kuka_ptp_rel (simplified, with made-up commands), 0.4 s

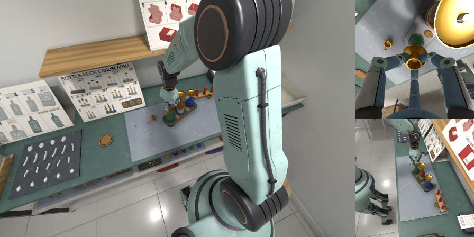R joints -8 26 107 2 39 160, 478 75 173, 4 4 -100, -90 -43 -5, 23, tips 0 -21 146, 16 10 146, -17 9 146. Torso joints 306. Base. Head -20 57. Camera 35 186 746, 51 -19 -84, -35 -94 0

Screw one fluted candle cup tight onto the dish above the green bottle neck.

PTP_REL {A1 -0.06, A2 -0.17, A3 0.23, A4 0.02, A5 -0.61, A6 -20.60}
GRIP(31.3)
SET_thumb({thumb_x 0.0, thumb_y -15.0, thumb_z 4.4})
SET_index({index_x 14.7, index_y 7.5, index_z 5.5})
SET_middle({middle_x -16.2, middle_y 10.8, middle_z 6.8})
